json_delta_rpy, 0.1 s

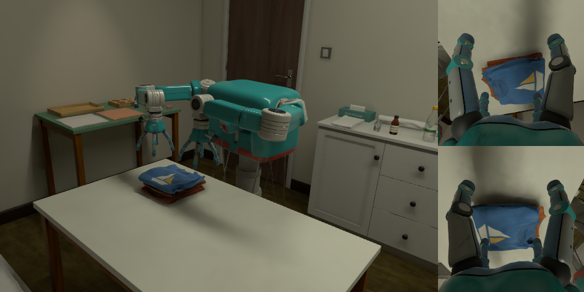R 459 -111 150, 2 0 -100, -83 56 -1, 126, tips 0 -72 123, 72 0 123, 0 72 123, -72 0 123. L 421 140 168, 8 1 -100, 73 68 7, 126, tips 0 73 123, 73 0 123, 0 -73 123, -73 0 123. Base. Camera 1164 1118 655, -62 -71 -33, -76 64 3

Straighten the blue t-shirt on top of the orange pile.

{"left": {"position": {"x": 0.6, "y": -3.1, "z": -1.9}, "rotation": {"roll": -0.2, "pitch": 1.0, "yaw": 2.4}}}
